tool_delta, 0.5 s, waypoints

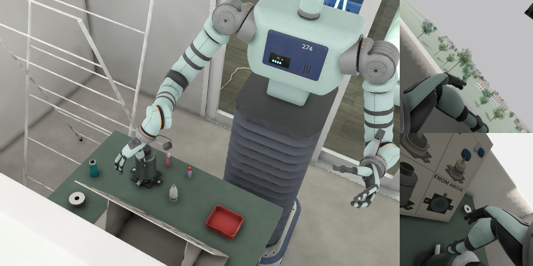R -151 1070 874, 1 100 0, -91 1 -41, 62, tips 18 6 107, 21 81 106, 6 81 106. L 396 782 610, -96 -14 -25, -25 1 97, 81, tips 13 10 103, 18 -89 104, 3 -89 105. Base. Camera 1188, 4 72 69, 100 -6 0

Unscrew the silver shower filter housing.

R472449499499500528513t496486496i500500500m500500500 L501501499500500500500 B500500500
